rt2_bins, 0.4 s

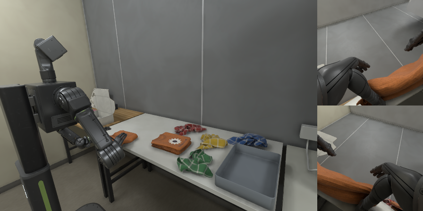R 381 -81 37, 81 42 -40, 44 1 90, 81, tips 12 -10 103, 18 89 104, 3 90 106, -11 90 102, -23 88 86. L 380 88 37, 81 -42 -40, -44 0 -90, 81, tips 13 11 103, 18 -89 104, 3 -89 105, -11 -90 102, -23 -88 86. Base. Camera -194 -959 547, 73 63 -25, 64 -76 -6

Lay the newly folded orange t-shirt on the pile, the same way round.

0 126 128 127 128 128 128 31 128 136 129 128 122 129 128 123 128 128 123 128 128 124 130 126 129 127 128 128 128 33 128 120 129 128 135 129 128 134 128 128 135 128 128 132 130 128 128 128
